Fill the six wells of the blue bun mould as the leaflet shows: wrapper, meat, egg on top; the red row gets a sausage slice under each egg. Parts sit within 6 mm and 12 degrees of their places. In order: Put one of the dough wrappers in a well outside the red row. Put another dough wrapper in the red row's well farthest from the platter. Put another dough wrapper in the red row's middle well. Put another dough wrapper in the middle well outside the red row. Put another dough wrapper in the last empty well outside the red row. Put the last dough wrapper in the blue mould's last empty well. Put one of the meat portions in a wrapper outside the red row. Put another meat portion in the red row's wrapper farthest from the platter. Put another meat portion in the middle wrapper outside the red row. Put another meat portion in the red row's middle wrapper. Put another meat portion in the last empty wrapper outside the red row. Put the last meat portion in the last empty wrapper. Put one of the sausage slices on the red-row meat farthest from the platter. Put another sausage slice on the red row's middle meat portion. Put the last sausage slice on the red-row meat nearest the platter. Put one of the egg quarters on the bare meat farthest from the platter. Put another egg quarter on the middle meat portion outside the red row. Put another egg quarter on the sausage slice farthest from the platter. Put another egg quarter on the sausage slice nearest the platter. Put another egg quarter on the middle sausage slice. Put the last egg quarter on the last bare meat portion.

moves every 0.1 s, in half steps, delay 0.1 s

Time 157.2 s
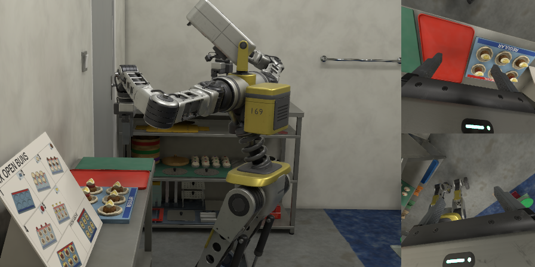C512 R523580816500600500552500585110e581554846 L440603675500600500504500400110e472567613

hold
hold
hold
hold
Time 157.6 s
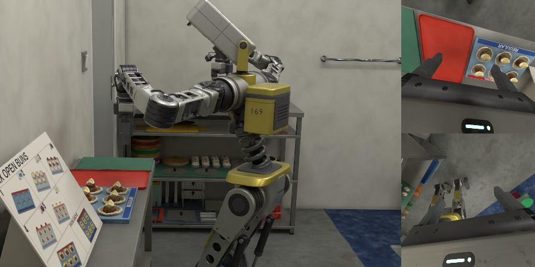C512 R523580816500600500552500585110e581554846 L440603675500600500503500400110e472567613

hold
hold
hold
hold
